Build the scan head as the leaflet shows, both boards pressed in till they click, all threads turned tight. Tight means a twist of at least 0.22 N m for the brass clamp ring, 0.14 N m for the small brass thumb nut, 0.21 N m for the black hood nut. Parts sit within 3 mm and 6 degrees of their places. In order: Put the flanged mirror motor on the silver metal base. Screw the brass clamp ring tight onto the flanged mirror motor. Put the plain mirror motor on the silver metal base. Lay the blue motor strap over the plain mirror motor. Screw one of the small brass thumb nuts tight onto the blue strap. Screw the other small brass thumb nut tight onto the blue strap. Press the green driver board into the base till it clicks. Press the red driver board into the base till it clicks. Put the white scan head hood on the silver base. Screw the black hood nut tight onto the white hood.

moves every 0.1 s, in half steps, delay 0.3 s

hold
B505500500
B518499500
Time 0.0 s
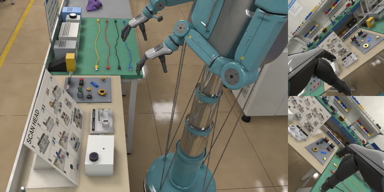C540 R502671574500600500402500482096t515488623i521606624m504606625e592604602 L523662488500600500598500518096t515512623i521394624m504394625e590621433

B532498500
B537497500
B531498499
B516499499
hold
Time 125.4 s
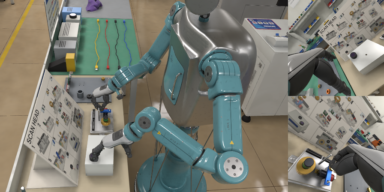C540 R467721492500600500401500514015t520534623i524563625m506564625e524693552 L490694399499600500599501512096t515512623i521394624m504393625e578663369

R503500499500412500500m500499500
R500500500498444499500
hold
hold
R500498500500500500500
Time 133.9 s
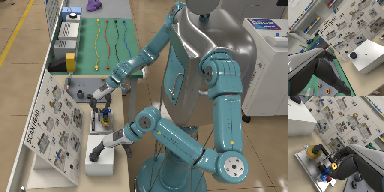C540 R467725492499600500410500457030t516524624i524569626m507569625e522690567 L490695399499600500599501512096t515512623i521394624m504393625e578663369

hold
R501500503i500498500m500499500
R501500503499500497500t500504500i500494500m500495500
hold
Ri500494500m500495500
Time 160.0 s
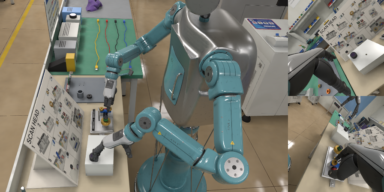C540 R477724499500600500477500403022t515524624i514579626m506544574e518682583 L490695399499600500599501512096t515512623i521394624m504393625e578663369

R542502504i502486498
R534500483i501497499
R521502473i500503501
R507500469i500505501
R493500473
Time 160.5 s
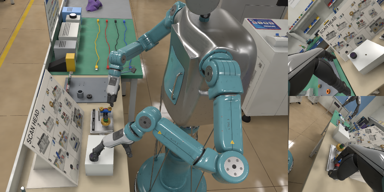C540 R482725502500600500477500403015t515524624i515564624m506543574e522682587 L490694399499600500599501512096t515512623i521394624m504393625e578663369

R482500484i500502500
R477500495
R476498504
R473498509
R472500518i498501500
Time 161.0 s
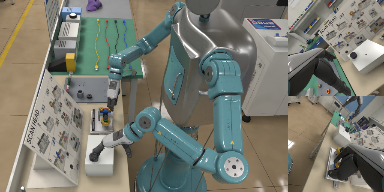C540 R481725497501600500477500403017t515524624i516568625m506544574e519683582 L490694399499600500599501512096t515512623i521394624m504393625e578663369

R479502527
R490502536i498491499
R501500540i500487499
R509488527501494498500i502484499
R510472503500486500500i501488499
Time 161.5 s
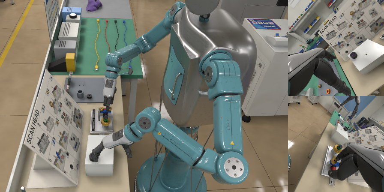C540 R476724500500600500477500403023t515524624i513580626m506544574e518682584 L489695399499600500599501512096t515512623i521394624m504393625e578663369

R500474477500464500500i501499500
R497490458500442500500i500503500
R498498454500436500500i500504500
R501498461500444500500
R501498475500464500500
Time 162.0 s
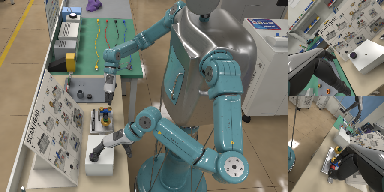C540 R477720499500600500502500400016t515524624i515567625m506544574e512678583 L490695399499600500599501512096t515512623i521394624m504393625e578663369

hold
hold
hold
hold
hold
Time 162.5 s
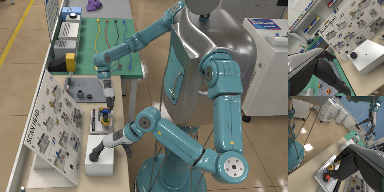C540 R477720494500600500529500404017t515524624i515569625m506544574e506677575 L490694399499600500599501512096t515512623i521394624m504393625e578663369

Rt500497501i500505501m500500503
Rt500487502i502516502m499503520
Rt500474501i505526501m497525542
Rt500470498i504528498m498546545
Rt500477497i506520497m501557528
Ri505511498m503537508
Rm502520500
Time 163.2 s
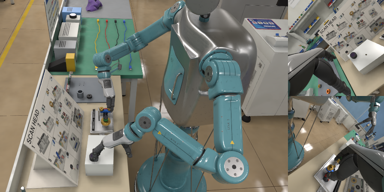C540 R477720494500600500529500404053t515505626i518591627m504556608e506677575 L490695399499600500599501512096t515512623i521394624m504393625e578663369

Rm501507499
Rt500501501i500498501m500498500
Rt500507501i500493501m500490500
Rt500512502i500488501m500488500
R501502498t500514501i500488500m500489500
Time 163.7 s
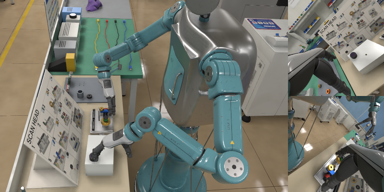C540 R477720494500600500529500404096t515488623i524605625m506605625e506677575 L490695399499600500599501512096t515512623i521394624m504393625e578663369

Ri500490499m500488499
Ri500490500m500488500
Rt500503498i500489500m500488500
Rt500508499i500488500m500488500
Rt500511500i500489500m500488500
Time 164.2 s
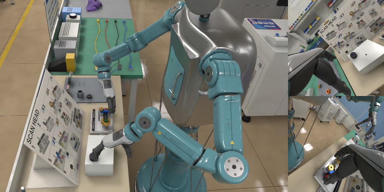C540 R477720493500600500529500404068t515504625i524588625m506587625e506677575 L490695399499600500599501512096t515512623i521394624m504393625e578663369

Rt500512500i500490500m500495500
Rt500511500i500495500m500495500
Rt500510500i500496500
Rt500501500i500497500m500496500
Rt500499500i500499500m500499500
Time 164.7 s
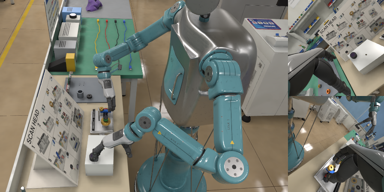C540 R477720493500600500529500404039t515517624i524571626m506571625e506677575 L490695399499600500599501512096t515512623i521394624m504393625e578663369

Rt501500500
Rt500505499i500498499m500499499
Rt500502500i501500500m500501500
Rt500501500i501500500m501500500
Rt500504500i500498500m500498500
Rt500501500i500501500m500500501
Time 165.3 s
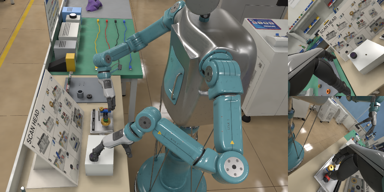C540 R477720493500600500529500404029t515523624i524567625m506568625e506677575 L490695399499600500599501512096t515512623i521394624m504393625e578663369

Rt500501500m500501500
hold
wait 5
R500508500
R500516500
R500522500
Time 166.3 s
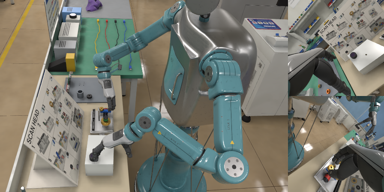C540 R477720493500600500529500404028t515525624i524569625m507569625e506677575 L490695399499600500599501512096t515512623i521394624m504393625e578663369

R500522500
R502514501
hold
hold
hold
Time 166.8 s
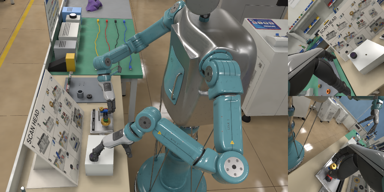C540 R477725493500600500529500404029t515525624i524569625m507569625e507678574 L490695399499600500599501512096t515512623i521394624m504393625e578663369

Rt500504500i500495500m500496500
hold
Rt500504500i499495500m500496500
Rt500504500i499495500m500496500
Ri500495500m500496500
Rt500501500i500495500m500495500
Rt500498500i500494500m500495500
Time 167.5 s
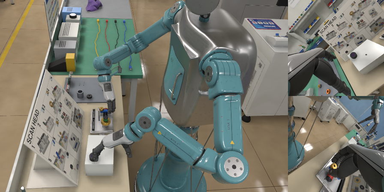C540 R477725494500600500529500404020t515529624i524563625m507564625e507678574 L490695399499600500599501512096t515512623i521394624m504393625e578663369

Rt500504499i499497499m500498499
Rt501519494i498493496m499494496
Rt503531488i497488494m499488494
Rt503527490i498488495m499489495
Rt502522492i498490496m499490495
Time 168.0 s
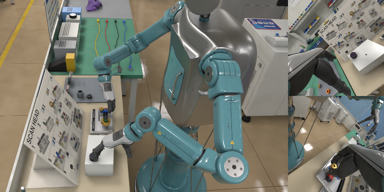C540 R478725493500600500529500404014t515530624i524558626m507560625e507678574 L490695399499600500599501512096t515512623i521394624m504393625e578663369

Rt502524490i498488495m499488494
Rt502528488i498486495m500487494
Rt503531486i497485494m500485493
Ri497486494
Rt502527488i497488495m499486494
Rt503530486i497486494m499485493
Ri497486494
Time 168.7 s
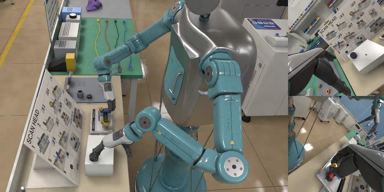C540 R478725494500600500529500404010t516534624i524557625m506560625e507678574 L490694399499600500599501512096t515512623i521394624m504393625e578663369

Rt502530486
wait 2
R498500496500510500500
R498500496500532500500
R497500498500550500500
R497500498500556500500
R497500498500556500500
R497500498499556502500
R496500500499548502500
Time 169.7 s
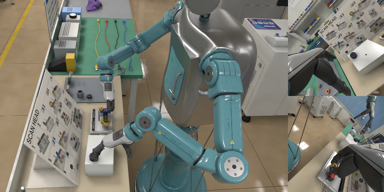C540 R478725494500600501504501400010t515534624i524557625m506560625e512680578 L490694399499600500599501512096t515512623i521394624m504393625e578663369

R496498500499526502500
Rt508530486i497488495m499483491
R494500499500502500500
hold
hold
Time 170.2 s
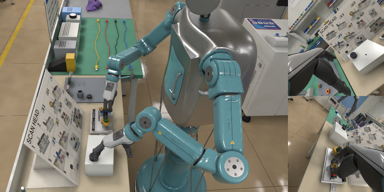C540 R478725493500600500469500405010t511534623i524556624m507561625e518684579 L490694399499600500599501512096t515512623i521394624m504393625e578663369

R495498501500524500500t509531486e521516492
R495498501500544500500
R496500500499536502500
R495500501
Rt509531486
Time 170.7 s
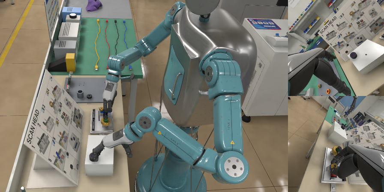C540 R478725493501600500459500409010t512533623i523556624m508561625e522687577 L490695399499600500599501512096t515512623i521394624m504393625e578663369

hold
R495498501502506501500
R495500501502524501500
R493500503502542501500
R490498508502534501500t497525488i498488495m497483493
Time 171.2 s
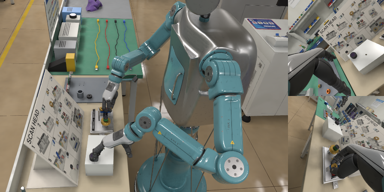C540 R478725493500600499450500414010t514533623i523555624m508561625e524688577 L490694399499600500599501512096t515512623i521394624m504393625e578663369

Rt495515493
Ri498486494
R497500510t494516492i497484493m499484492
R497498510t495515492i497484493
R497490510t493505497i499491496m500492495
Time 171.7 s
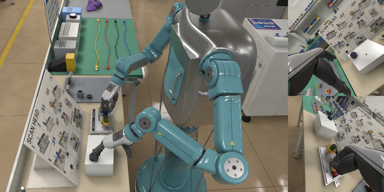C540 R477725492500600499433500426000t526550618i523555625m506558625e528691573 L490695399499600500599501512096t515512623i521394624m504393625e578663369

R497482510t490485504i502507500m501506499
R499476509t489471506i501518501m501515501
R500480507500494500500t489469506i501517501m501517502
R500490500500462500500t495480502m500511501
R498496499500428500500t499493500m500504500
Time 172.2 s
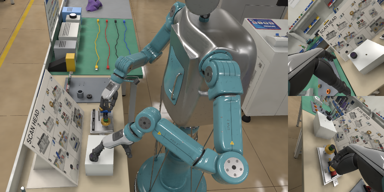C540 R477722493500600500433500426009t519538622i523562625m506563624e527690574 L490694399499600500599501512096t515512623i521394624m504393625e578663369

R499500502501410498500
R499500502501406498500
R500498500498406499500
R501498498498414499500
R499498497498446499500
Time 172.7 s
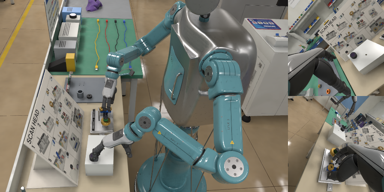C540 R477721494500600501487501401039t515520624i524574626m506574625e513681578 L490694399499600500599501512096t515512623i521394624m504393625e578663369

R500500500500478500500
R502500501500496500500
R500500500
hold
hold
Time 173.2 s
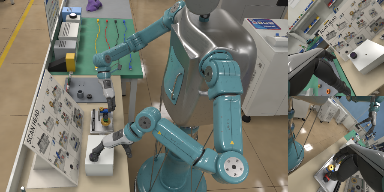C540 R477720493500600500529500404039t515520624i524574626m506574625e506677575 L490694399499600500599501512096t515512623i521394624m504393625e578663369

Rt500502500i500495499m500498500
Rt500505500m500495500
Ri500496500
R500502500
R500508500t500506499i499497499m500497499
R500516500t500500501i500499500m500499500
R500520500t500505499i500496499m500497499
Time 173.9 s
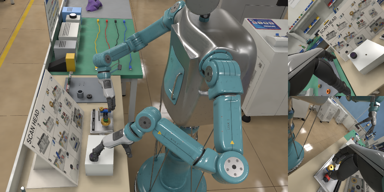C540 R477720493500600500529500404030t515524624i524569625m506570625e506677575 L490695399499600500599501512096t515512623i521394624m504393625e578663369

R500520500t501515496i499492498m500492498
Rt500499500i500502500m500501500
R503504499
Rt499492502m500505502
Rt500496501
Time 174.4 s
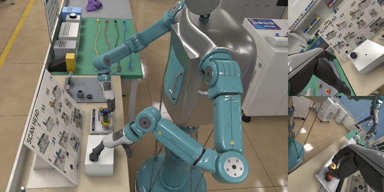C540 R477725494500600500528500404016t516532623i523562624m506563624e507678574 L490694399499600500599501512096t515512623i521394624m504393625e578663369

Rt500502500i500499500m500498500
Rt500506500i500497501m500495500
Rm500495500
Rt500505500i500495500m500495500
Rt500499500i500494500m500495500
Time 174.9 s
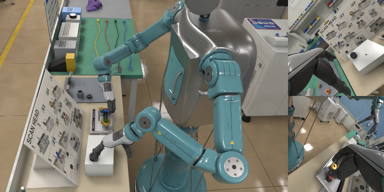C540 R477725493500600500529500404026t515526624i524568625m506567625e507678574 L490694399499600500599501512096t515512623i521394624m504393625e578663369

Rt500499500i500494500m500495500
Ri500494500m500495500
Ri500494500m500500499
Ri500494500
Rt500507498i499496498m500496498
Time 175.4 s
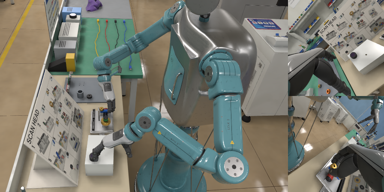C540 R477725493500600500529500404017t515528625i524560626m507560626e507678574 L490695399499600500599501512096t515512623i521394624m504393625e578663369

Rt501518495i498492496m499490497
Ri498492496
Rt502519494i498491496m499490496
R497500501t502522492i498489496m500489495
Rt502524491i497488495m500488494
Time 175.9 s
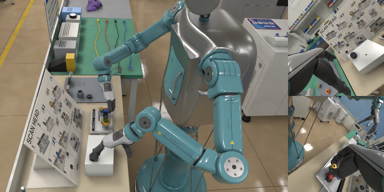C540 R478725493500600500529500404012t515530624i524556625m506558625e507678574 L490695399499600500599501512096t515512623i521394624m504393625e578663369

hold
Rt502523492
Rt502526490i497486494m498486493
Rt503529487i497485493m498484492
Rt503532485i497483492m499483491
Rt503532486i496484493
R500500500t503529488i495486494m498484492
Rt502531487m495483491
